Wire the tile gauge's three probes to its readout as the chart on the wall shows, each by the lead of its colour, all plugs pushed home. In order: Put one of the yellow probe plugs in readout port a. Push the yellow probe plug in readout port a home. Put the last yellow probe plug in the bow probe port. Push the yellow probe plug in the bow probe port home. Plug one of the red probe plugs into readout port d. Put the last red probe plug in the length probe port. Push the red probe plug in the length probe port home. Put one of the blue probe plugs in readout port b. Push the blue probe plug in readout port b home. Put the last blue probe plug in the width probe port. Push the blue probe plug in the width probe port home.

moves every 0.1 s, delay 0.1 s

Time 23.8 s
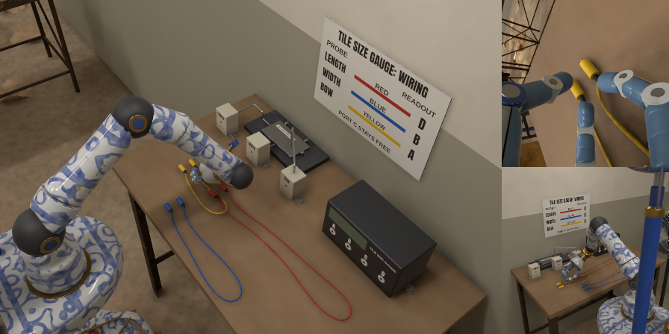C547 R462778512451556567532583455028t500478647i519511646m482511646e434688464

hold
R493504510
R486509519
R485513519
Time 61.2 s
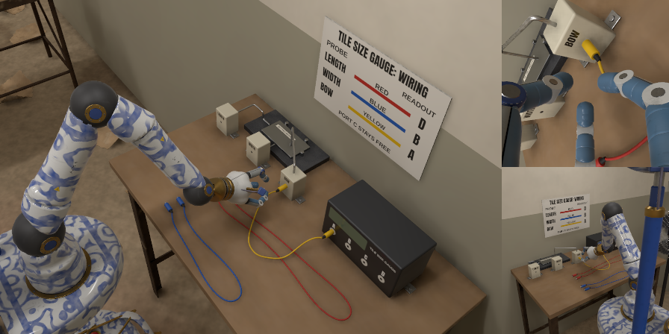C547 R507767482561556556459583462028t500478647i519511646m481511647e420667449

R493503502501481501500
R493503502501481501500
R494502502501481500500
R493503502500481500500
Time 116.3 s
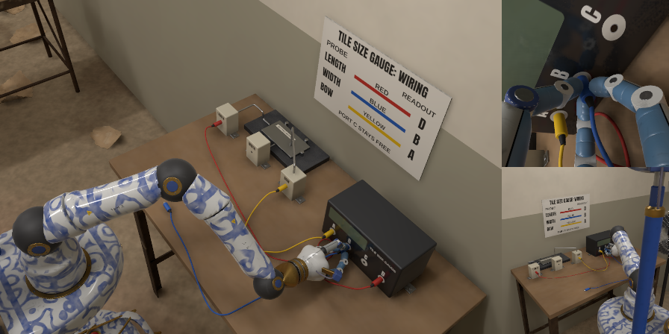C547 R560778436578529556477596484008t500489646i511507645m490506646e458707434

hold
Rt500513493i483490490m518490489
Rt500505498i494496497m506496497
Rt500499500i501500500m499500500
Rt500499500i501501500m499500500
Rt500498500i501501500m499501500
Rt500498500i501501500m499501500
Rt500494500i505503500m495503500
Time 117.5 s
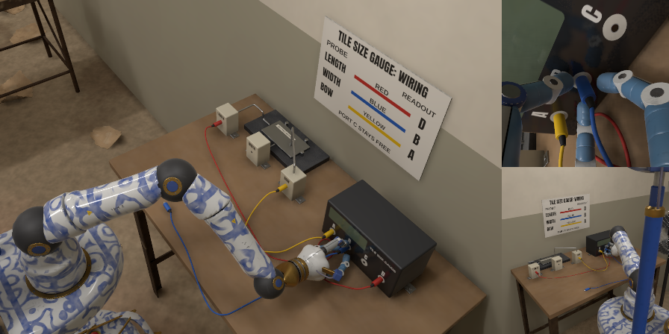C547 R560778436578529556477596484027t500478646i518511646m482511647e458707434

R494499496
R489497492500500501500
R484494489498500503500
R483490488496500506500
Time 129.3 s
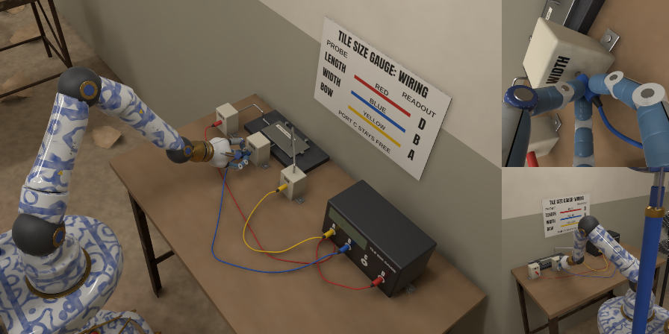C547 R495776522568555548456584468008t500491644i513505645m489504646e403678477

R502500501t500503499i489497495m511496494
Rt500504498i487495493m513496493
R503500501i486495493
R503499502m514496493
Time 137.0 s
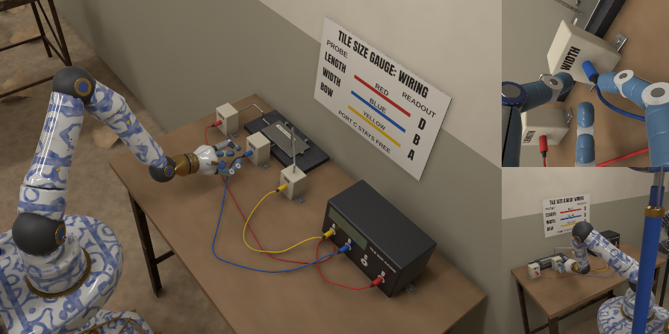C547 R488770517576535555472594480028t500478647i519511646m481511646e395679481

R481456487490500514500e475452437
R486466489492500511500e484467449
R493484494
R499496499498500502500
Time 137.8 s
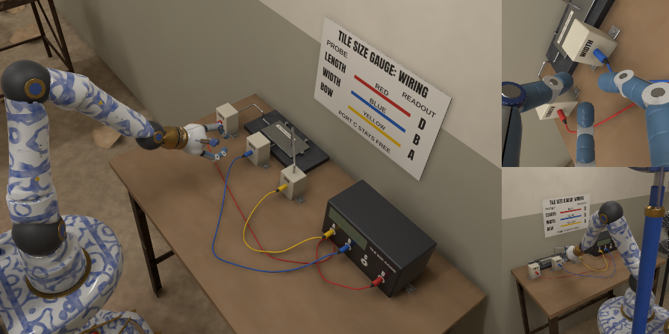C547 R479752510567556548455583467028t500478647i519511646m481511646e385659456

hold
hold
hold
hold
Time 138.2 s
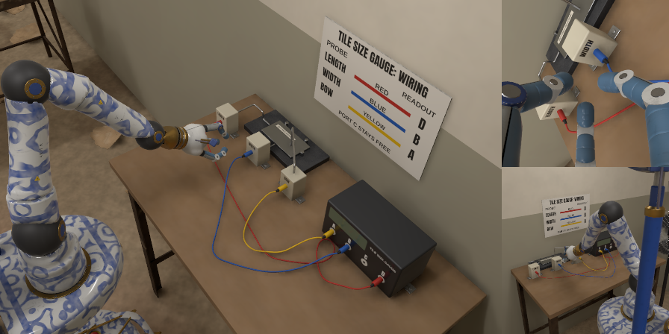C547 R479752511567556548455583467028t500478647i519511646m481511646e385659456

hold
hold
hold
hold
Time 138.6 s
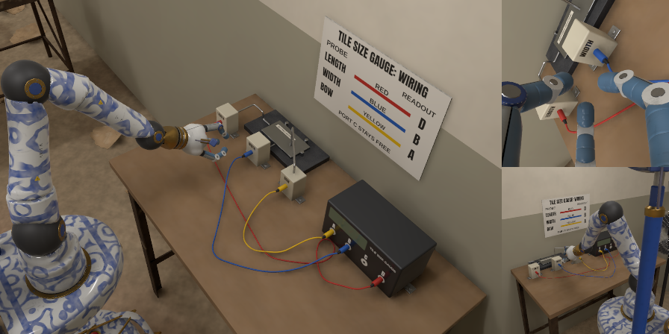C547 R479752511567556548455583467028t500478647i519511646m481511646e385659456

done
